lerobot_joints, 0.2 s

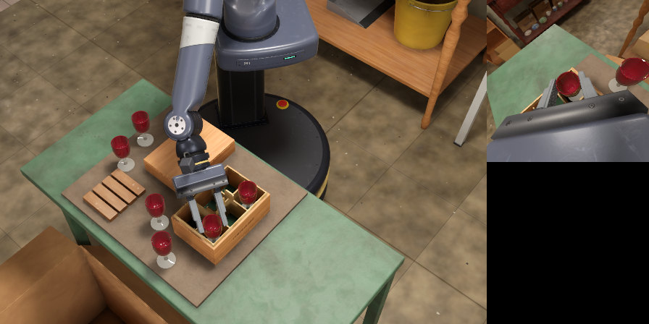R joints 27 57 78 94 28 63, 688 -205 107, 79 12 -60, 15 -99 0, 42. Torso joints 503. Base. Camera 1408 -242 1260, -60 9 -79, 18 98 -2
{"j1.pos": 27.1, "j2.pos": 57.2, "j3.pos": 77.6, "j4.pos": 93.5, "j5.pos": 27.8, "j6.pos": 62.6, "grip.pos": 38, "t1.pos": 503.2, "forward.pos": 0.0, "left.pos": 0.0, "turn_left.pos": 0.0}

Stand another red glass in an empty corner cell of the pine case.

{"j1.pos": 27.4, "j2.pos": 57.6, "j3.pos": 77.4, "j4.pos": 94.1, "j5.pos": 28.5, "j6.pos": 62.3, "grip.pos": 47, "t1.pos": 503.2, "forward.pos": 0.0, "left.pos": -0.2, "turn_left.pos": 0.0}
